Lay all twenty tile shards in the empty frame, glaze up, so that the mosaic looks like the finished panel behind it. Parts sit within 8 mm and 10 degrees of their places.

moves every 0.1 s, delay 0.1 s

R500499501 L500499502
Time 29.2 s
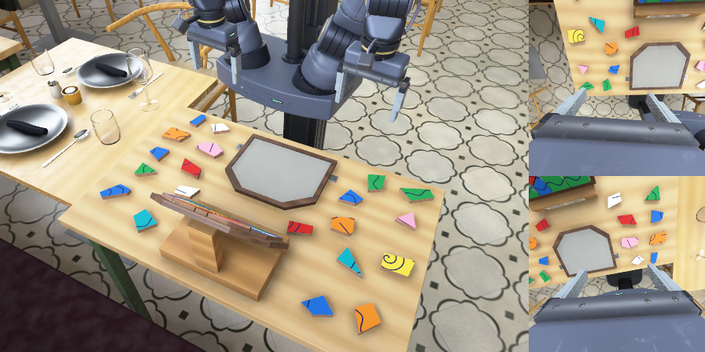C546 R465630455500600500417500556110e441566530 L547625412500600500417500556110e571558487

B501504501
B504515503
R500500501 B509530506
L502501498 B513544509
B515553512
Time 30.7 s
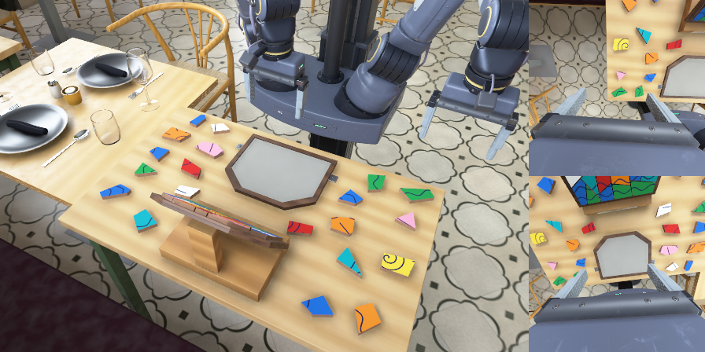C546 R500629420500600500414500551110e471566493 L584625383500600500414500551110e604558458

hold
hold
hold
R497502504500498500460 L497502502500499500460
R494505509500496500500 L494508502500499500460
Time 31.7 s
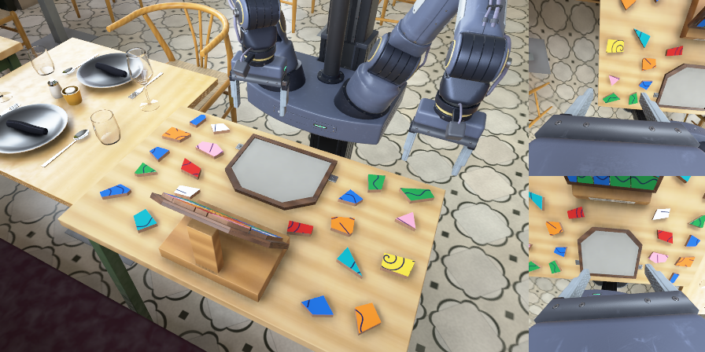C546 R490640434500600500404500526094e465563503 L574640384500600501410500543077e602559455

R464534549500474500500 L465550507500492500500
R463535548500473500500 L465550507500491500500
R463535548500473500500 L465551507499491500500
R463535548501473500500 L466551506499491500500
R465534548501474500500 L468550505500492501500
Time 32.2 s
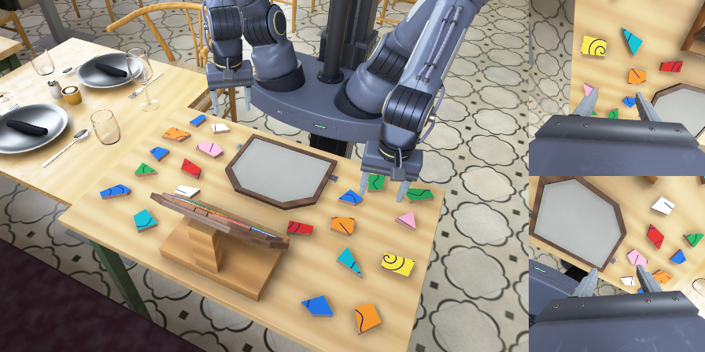C546 R471659458500600499402500480070e457561523 L556667387501600500404501528068e593563442

R464535548500474500500 L471550505500493501500
R465534547500474500500 L476545505499494500500
R465535547500474500500 L482537504499496500500
R466537545500475500500 L488528503500497500500
R470537540500477501500 L493516501500498501500
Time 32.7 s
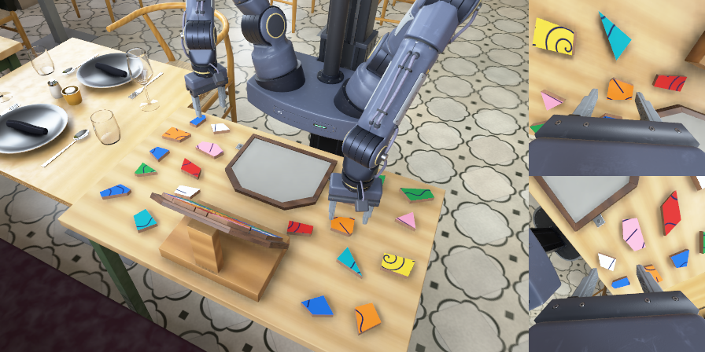C546 R453678483501600500422500438070e456561535 L543691389501600500402501518068e579572427

R475535534500480501500 L497508501
R481529527500485501500
R486522519500490500500
R493513510500494500500
R496506505
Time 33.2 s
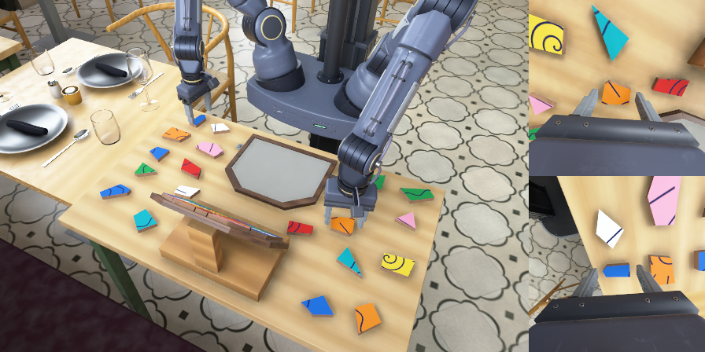C546 R442693497501600500442500418070e447566536 L542694389500600500401500517068e577575425

R499501502500499501500
Re498502502
hold
hold
hold
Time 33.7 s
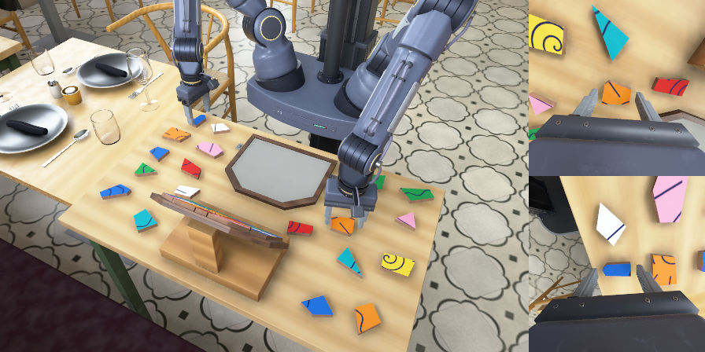C546 R442694498500600500443500418070e446567536 L542694389500600500401500517068e577575425

hold
R501499501
hold
R501499501 L501499501
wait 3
L500503501
L500506501
L501509501
L501509500
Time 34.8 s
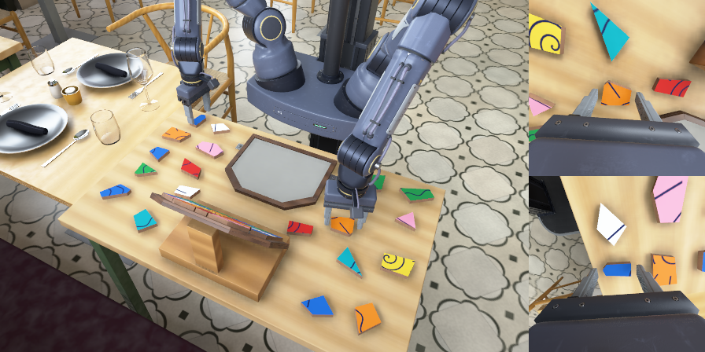C546 R442694498500600500443500418070e446567536 L542696390500600500401500517068e576575424

L501507501
L500504500
L500502501
hold
hold
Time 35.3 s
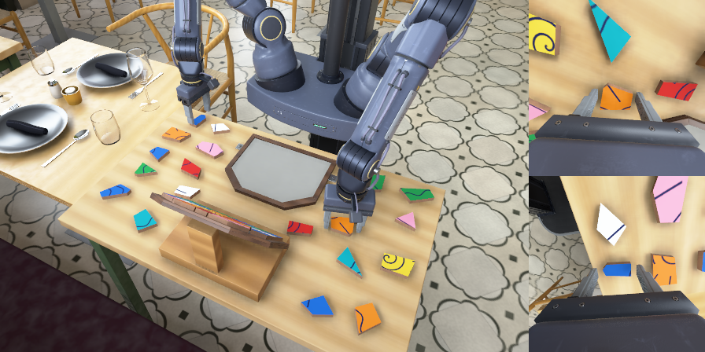C546 R442694498500600500443500418070e446567536 L542699390500600500401500517068e575577423

hold
L501499500500499500460
L501500500500499500460
L501500501500500500460
hold
L500499501500500500460
L500499500500500500490
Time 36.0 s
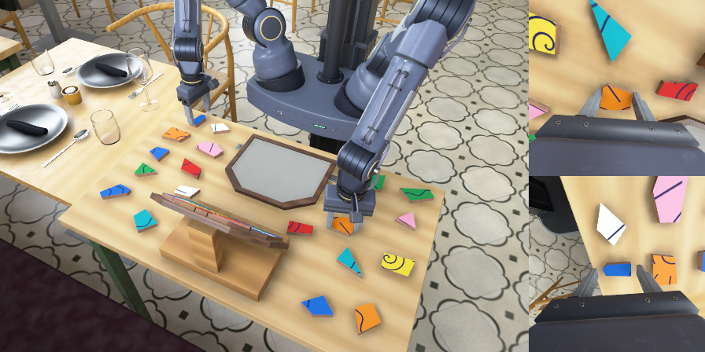C546 R442694498500600500443500418070e446567536 L542699390500600500401500516055e575577423

L500495500500500500490
L501489501500500500490
L499483502499501500500
L496478504500504500500
L488478508500511500500
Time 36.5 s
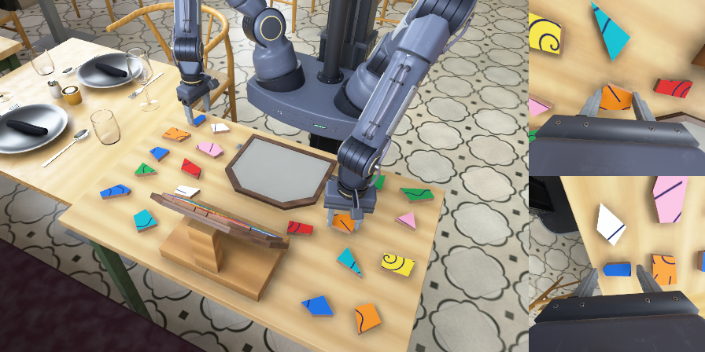C546 R442694498500600500443500418070e446567536 L542696390500600500401500516054e576575425

L477483515500520500500
L465491524500530500500
L458496528500537500500
L454499530500540500500
L453499531500541500500
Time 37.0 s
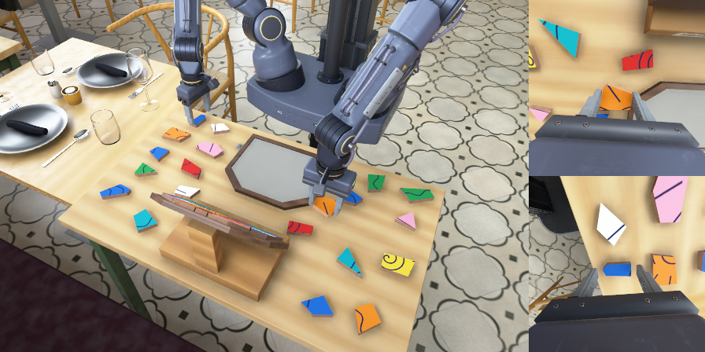C546 R442694498500600500443500418070e446567536 L528688399500600500417500555054e573572428

L453499532500540501500e479509494
L454499531500540501500
L454500531500541500500
L455501531500540500500
L458503529500536501500
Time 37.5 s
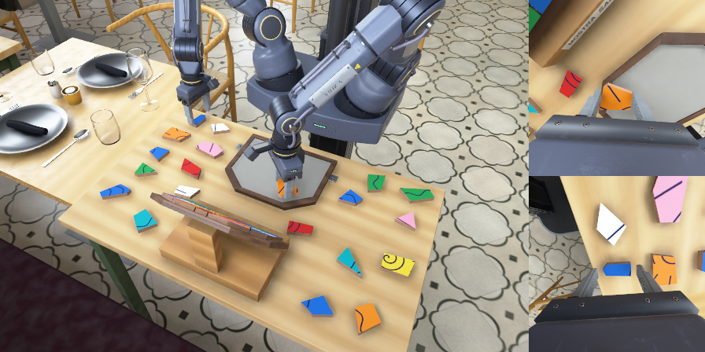C546 R442694498500600500443500418070e446567536 L504688415500600500476501597054e560577426

L463505525500532501500
L470506520500526500500
L480506514500519500500
L487504509500512501500
L493502505500506501500
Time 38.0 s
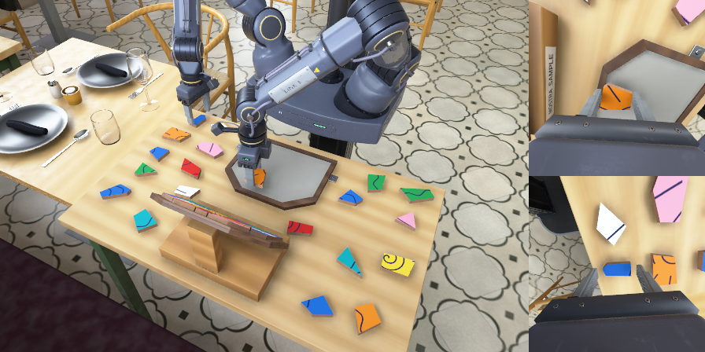C546 R442694498500600500443500418070e446567536 L486691427500600500528500596054e547584426

L498500503500502500500
L501499501500501500500
hold
hold
hold
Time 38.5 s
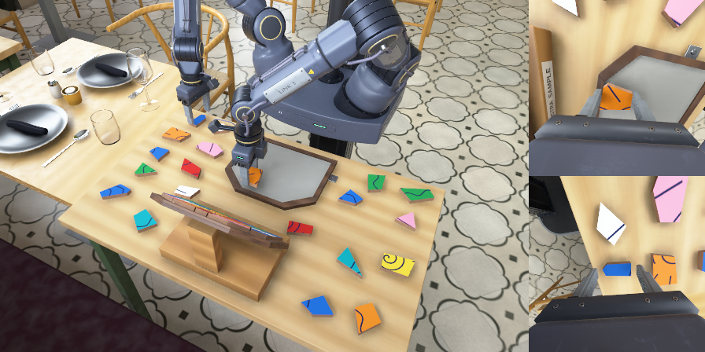C546 R442694498500600500443500418070e446567536 L484692428500600500534500594054e546585426

hold
R501502501 L501503500
R502506501 L501506500
R502509500 L501509500
R502509500 L501510500
R501507500 L501508501
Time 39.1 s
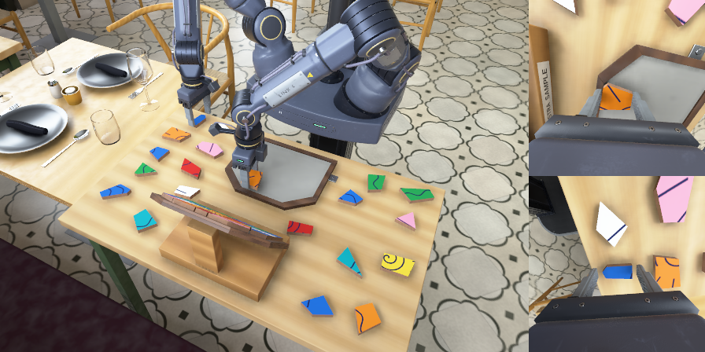C546 R442696498500600500443500418070e444568534 L484694428500600500534500594054e545586425

R501504500 L501505500
R500502500
hold
hold
hold
R501499501501500500460 L501499501500500500519
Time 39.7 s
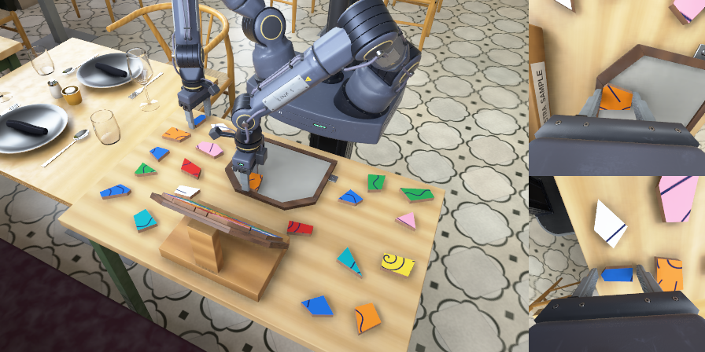C546 R442699498500600500443500418070e442570532 L484697428500600500534500594054e544587425

R501499501501500500460
R502499500500500500460
hold
R501499500500500500460
R501499501500500500460
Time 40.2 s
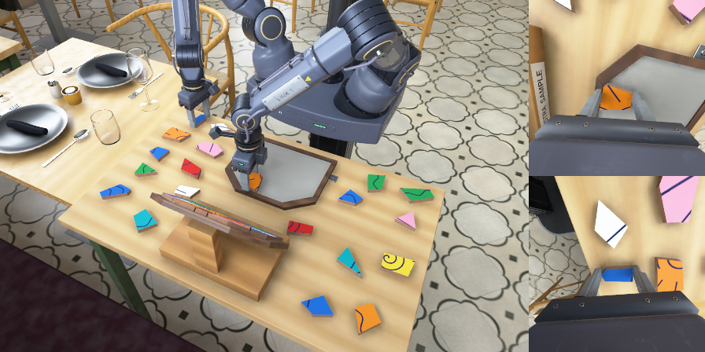C546 R442699498500600500443500418057e442570532 L484697428500600500534500594054e544587425

R501500501500500500490
R501500501500500501490
R501499500500500500490
R501499500500500500500
R500496500 L501497500
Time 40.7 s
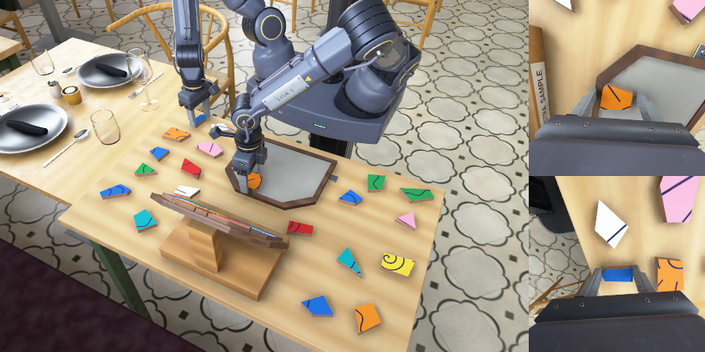C546 R442699498500600500443500418056e442570532 L484697428500600500534500594073e544587425

R501490501 L501492500
R502483500500502500500 L502486499500499500500
R503477498500505500500 L504481498500496500500
R506477492500512500500 L508481493500489500500
R510483486500523500500 L515486486500480500500
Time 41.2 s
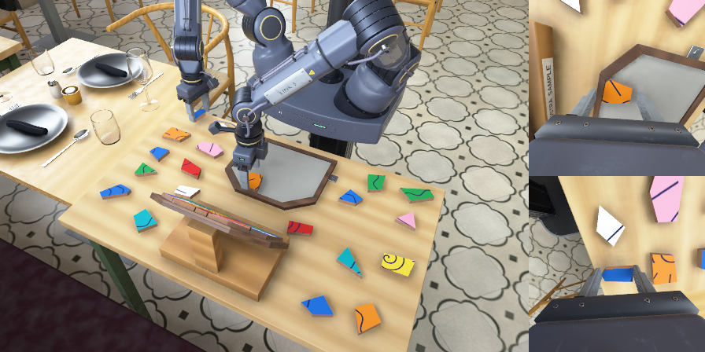C546 R442692497500600500439500421056e447566536 L485691428500600500530500595073e546585426

R514490480500534501500 L521493478500471500500
R517496476500541501500 L525497473500465500500
R518499473500545500500 L527499470500461500500e518495497
R519500473500547500500 L528499470500460500500
R519499473499547500500 L528499470500460500500
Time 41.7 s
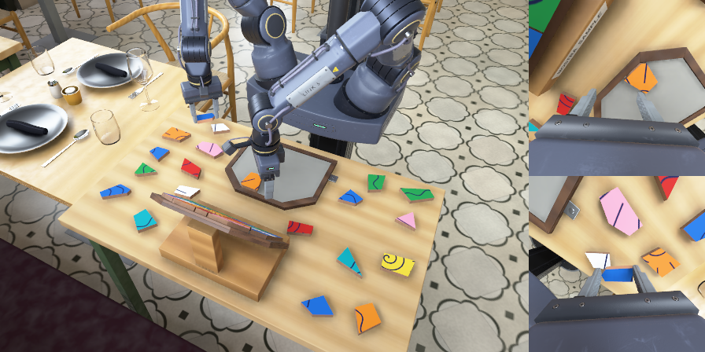C546 R449688487500600500406500467056e450564530 L494688416500600500480500598073e554580426

R519499473499547500500 L528499470500460500500
R518499474500546500500 L526501471500461500500
R519500473500547500500 L526502471500461500500
R519500473500547501500 L524505474500465500500
R519499474500547500500e512502473 L522509478500470500500
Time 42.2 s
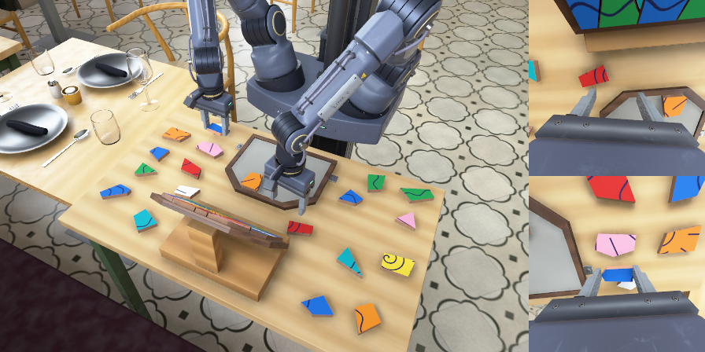C546 R459688471500600500417500556056e453565516 L509689399500600500416500555073e561578425

R518499474500546500500e513502475 L517510482499476500500
R517499474499546500500e516502475 L512509487499482500500
R518500474499546501500e519502474 L508507492500489500500
R518501474499545501500 L505504496500494500500
R516503477500541500500
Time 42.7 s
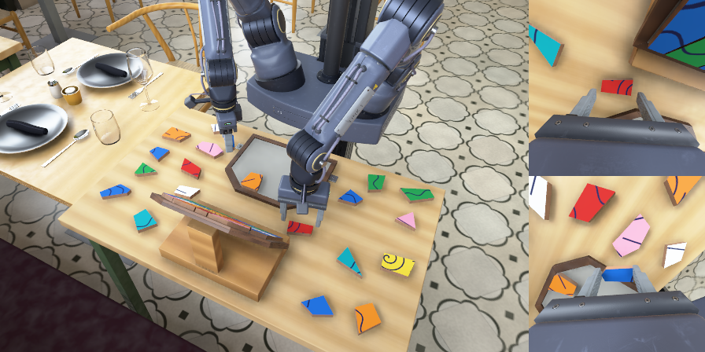C546 R467688458499600500478499598056e461565502 L516693391500600500403500524073e561579423

R514505480500537500500
R512506484499530500500
R509506488499521500500 L500499501500500500500
R505504493499514500500
R502502497500508500500
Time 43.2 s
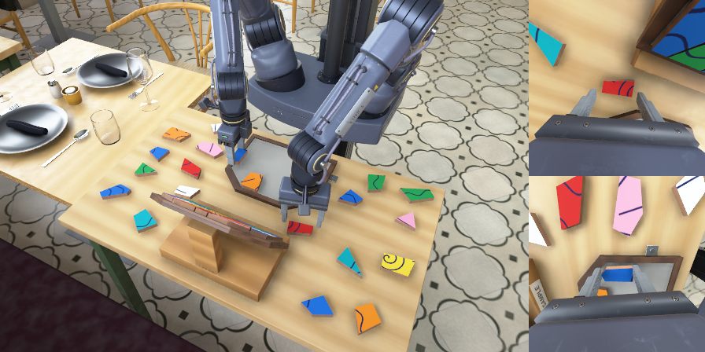C546 R474691447500600500539500592056e471567491 L516694391500600500402500522073e561580423

R502500499500503500500
hold
hold
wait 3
R499499502
hold
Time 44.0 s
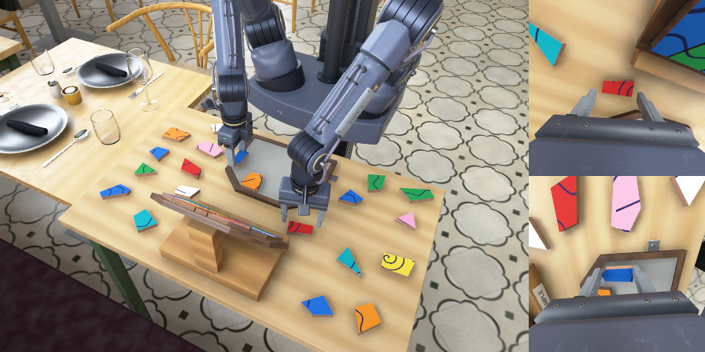C546 R475692446500600501544500590056e472568489 L516694391500600500402500522073e561580423

hold
hold
R501503500 L500503501
R501507500 L500506501
R500509501 L501509501
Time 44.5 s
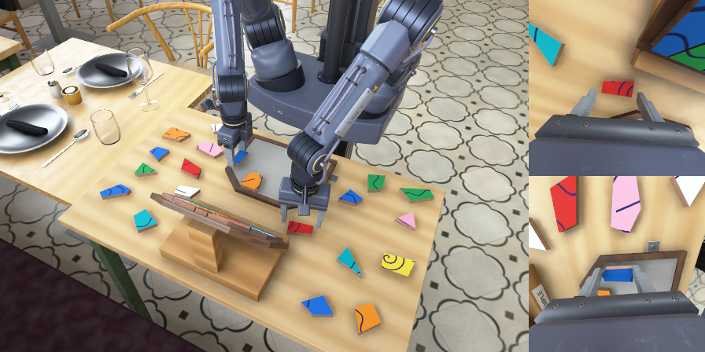C546 R475693447500600501544500590056e472568489 L516695391500600500402500522073e561580423

R500509501 L501509500
R500507501 L500508501
R500505501 L500505501
R500502501
hold
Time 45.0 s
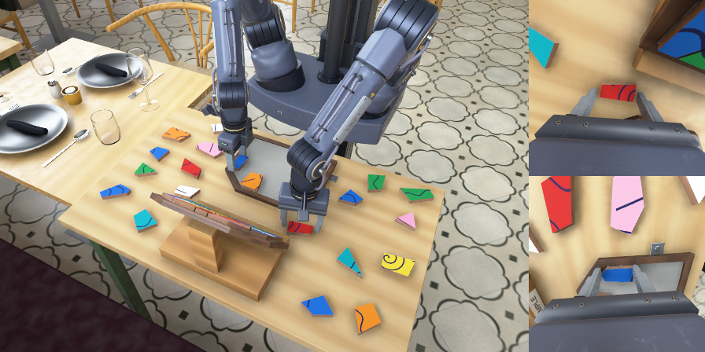C546 R474697447500600501544500590056e472570486 L516699391500600500402500522073e559582422

hold
R500500501500500500510 L500499500500500500460
R500500501500500500507 L500499500500500500460
L500500501500500500460
hold
L501499501500500500460
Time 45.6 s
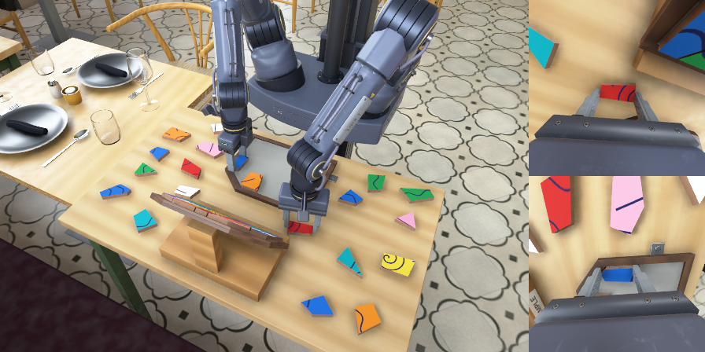C546 R474697447500600500544500590056e472570486 L516699391500600500402500522061e559582421

L501499501500500500490
L500499501500500500490
L500499501500500500490
R500496500 L500496501
R501491500 L500490501
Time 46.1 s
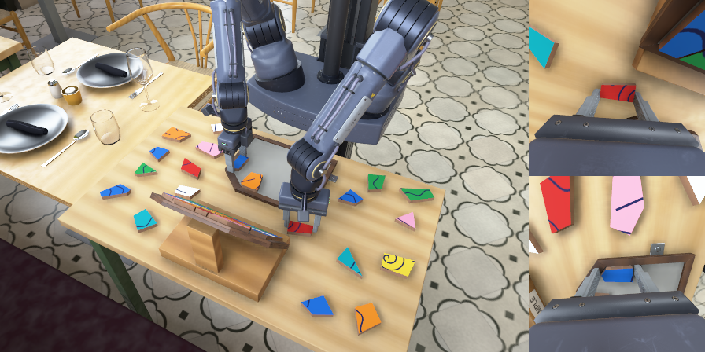C546 R474697447500600501544500590063e472570486 L516699391500600500402500522060e560582421

R499486500 L499483502499501500500
R494482499500498500500 L499477503499504500500
R483482496500496500500 L496477507500511500500
R468487490500492500500 L492483514500520500500
R453493486500489500500 L488491520500528499500
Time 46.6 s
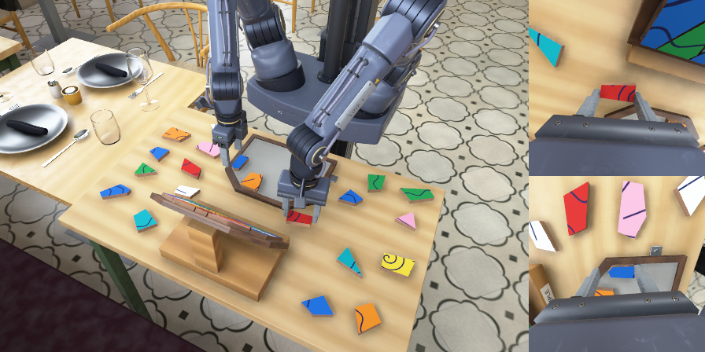C546 R471690446499600500541500591063e470567491 L516690392500600500404500529060e562578425

R442497483500486500500 L485495524500535500500
R436499481500485500500 L484498526500539500500
R435500480500485500500e464524498 L484499526500540500500
R437500481500485500500 L484500527500539500500
R435500480499484500500 L484500527500540500500
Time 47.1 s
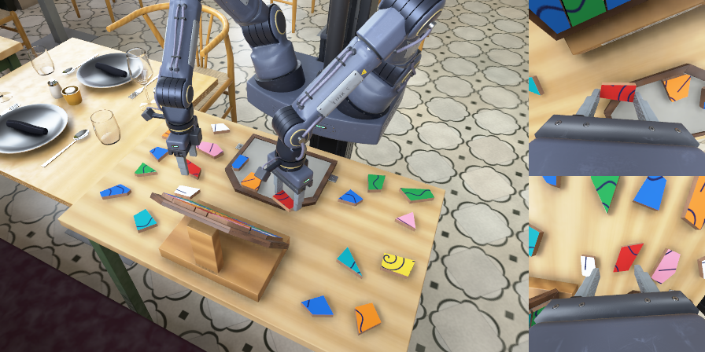C546 R439688436500600501516499599063e454575492 L508688405500600500444501583060e562577426

R437500480499484500500 L484500526500540500500e496506495
R438502481500485500500 L485501525501538500500
R442505482500486501500 L487503524501536500500
R449509484499488501500 L488505522500532500500
R461510488499491501500 L491506517500524501500
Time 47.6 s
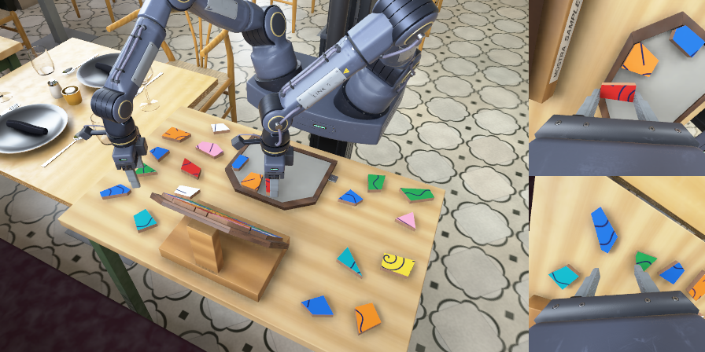C546 R406690426500600501489499599063e439592488 L500689418500600500510500600060e559579424

R471509491500493500500 L493505513500518501500
R483506494500495500500 L496504508500512500500
R491503497 L498502505500506500500
R497501499499499501500
L501499500500501500500
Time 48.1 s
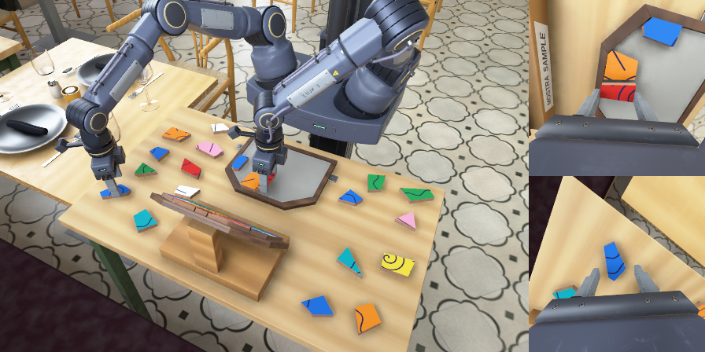C546 R394694423500600501480499598063e434605484 L496692423500600500534500594060e556582424

R501499500
hold
hold
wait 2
R502498500
hold
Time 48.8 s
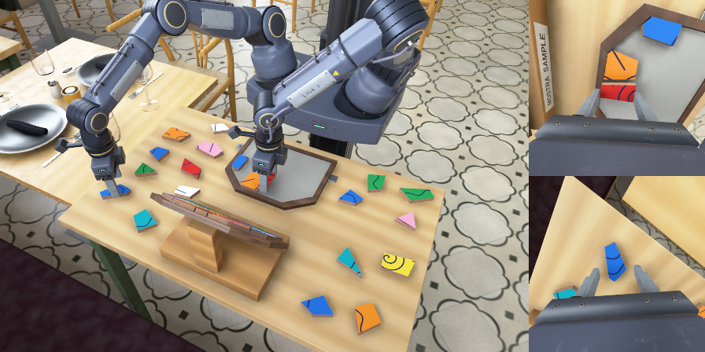C546 R395694423500600500480500598063e434605484 L497692423500600500534500594060e556582424

hold
hold
R501502501 L501503501500499500500
R501506501 L501506502
R500509501 L501509502500499500500
R500509501 L501510501
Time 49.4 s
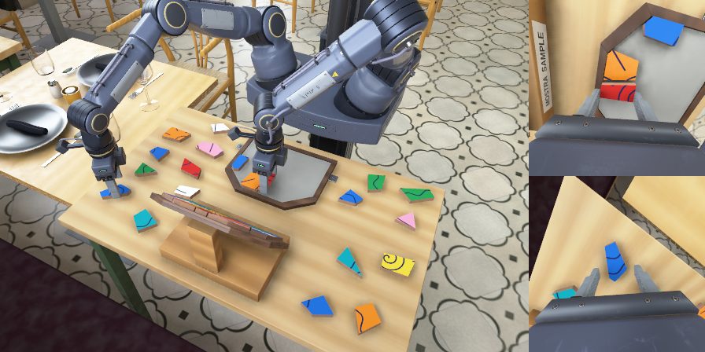C546 R395695423500600500480500598063e434606484 L497693423500600500533500594060e555582423

R501507501 L501508501
R501504501 L501504500
R501502501 L501502501
hold
hold
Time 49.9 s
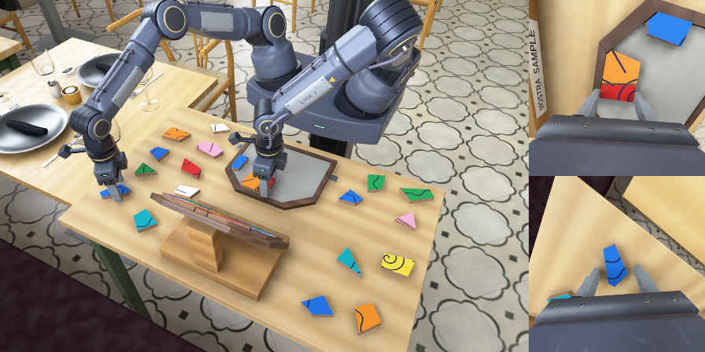C546 R395699423500600500480500598063e434608483 L497697423500600500533500594060e553584423

L501499500
R501499500500500500460 L501499500500500501523
R501499500500500500460
R501499500500500500460
hold
R501498501500500500460
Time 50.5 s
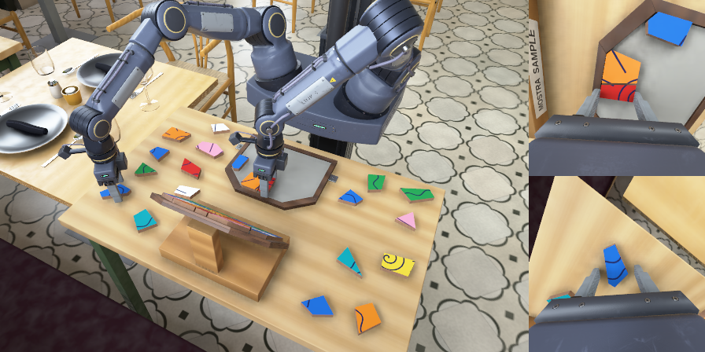C546 R395699423500600500480500598057e434608483 L497697423500600500533500594061e554584423

R501498501500500500460
R501499501500500500490
R501499501500500500490
R501498501500500500490 L501499501
R501492501 L501494501
R502486500500499501500 L501489501
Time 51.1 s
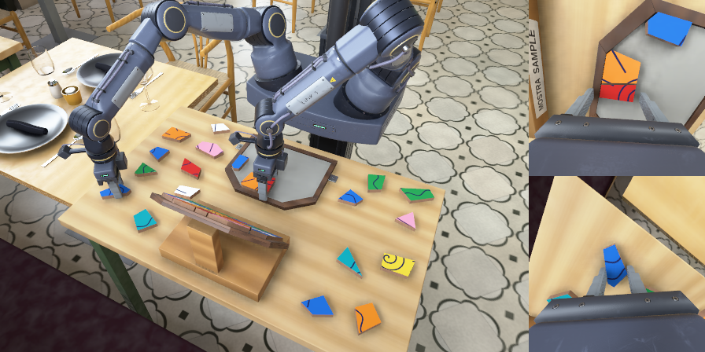C546 R395699423500600500480500598037e434608483 L497697423500600500533500594083e554584423

R505478501500497501500 L505483500500497500500
R510475502500493500500 L513481500500493500500
R522479503500484500500 L528484499500482500500
R535487505500474500500 L544490498500472500500
R547494506500465500500 L558495497500463500500
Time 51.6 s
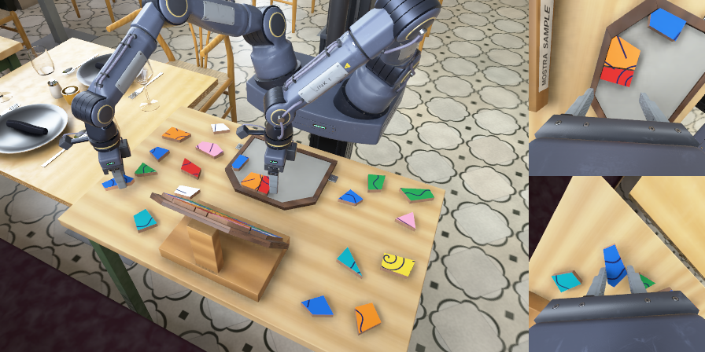C546 R399690423500600500468500595037e436600486 L502689423500600500521500598083e560578426

R554497507500460499500e506478512 L567498497500457500500
R556499508500458499500e505482510 L571500497500455499500
R555499507500458500500e507484508 L570500497500455499500
R557499507500457500500 L570499496500454500500
R557499508500457500500 L571499496500454500500
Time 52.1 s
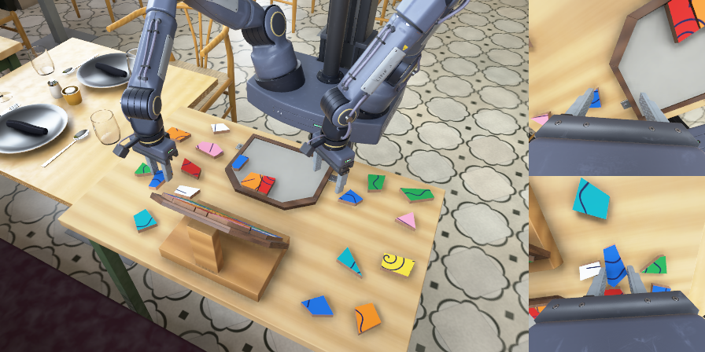C546 R425688426500600500415500552037e440588491 L535688420500600500449500586083e579566435

R557498508500457499500 L572499497500454500500
R555499508500458499500 L569500498500455499500
R556499507500457499500 L568501497501455499500
R555500508500457500500 L565503497500458499500
R557499508500456500500 L561507497500462499500
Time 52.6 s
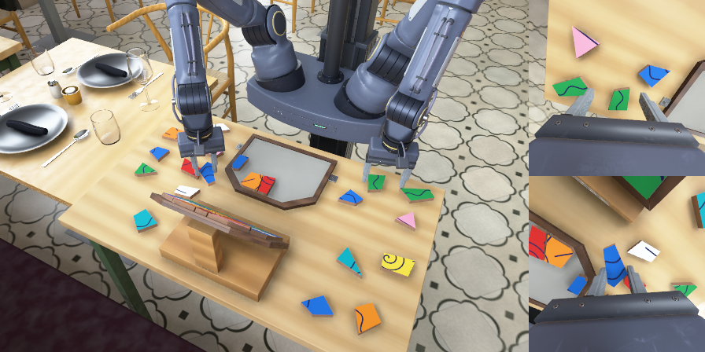C546 R457688430500600500405500470037e445583492 L575689418500600500401500513083e596561446

R557499508500457500500e508502489 L552510498500467500500
R556499507500457499500 L538511498500475500500
R555500508500458499500 L526509499500483499500
R555500508500457500500 L515505500500490499500
R555499508500457500500 L508502500
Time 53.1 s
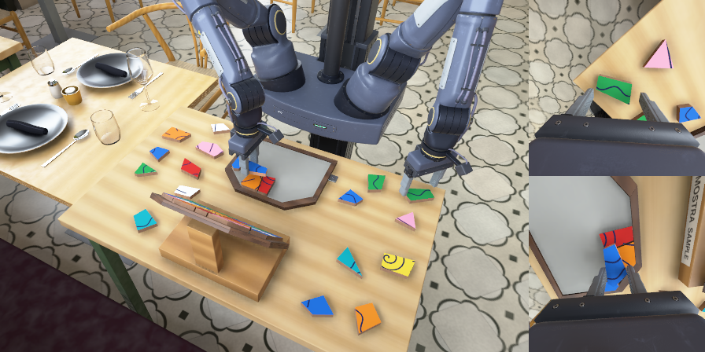C546 R487688433500600500454500411037e450583486 L596694416500600500406500466083e602562446

R555499508500458499500 L503500501499499500500
R555499508500458499500 L500500501
R555500508500458500500
R553502508500460500500
R547505507500464499500e521516478
